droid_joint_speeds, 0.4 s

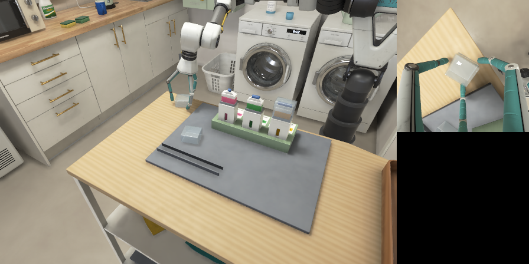R joints 59 90 -73 107 75 -73 -97, 447 -626 20, 8 -15 -99, -45 88 -17, 85, tips 0 -49 200, 43 24 199, -42 25 199. Torso joints 356. Base. Camera 1164 -42 601, -63 -44 -64, -56 83 -3

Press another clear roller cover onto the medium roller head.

[0.00, 0.00, 0.00, 0.00, 0.00, 0.00, 0.00, 0.56, 0.000, 0.004, 0.000, -0.006, -0.003, 0.000, 0.006, -0.003, 0.000, 0.000, 0.000, 0.000, 0.000]
